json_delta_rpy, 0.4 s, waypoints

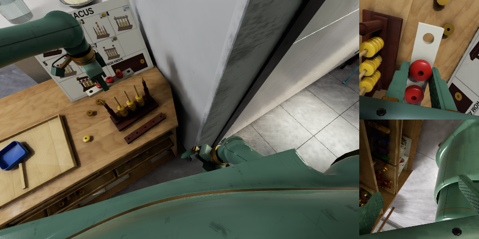R 238 -107 677, 9 56 -82, -63 -61 -48, 110. L 574 170 876, -1 0 -100, 91 41 -1, 29. Camera 139 -16 1323, 44 -11 -89, -25 -97 0

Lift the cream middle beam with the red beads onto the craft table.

{"right": {"position": {"x": 0.0, "y": -0.1, "z": -0.1}}, "left": {"position": {"x": 11.8, "y": -11.5, "z": -64.9}, "rotation": {"roll": 0.0, "pitch": -0.3, "yaw": 0.0}, "grip": 0.00}}
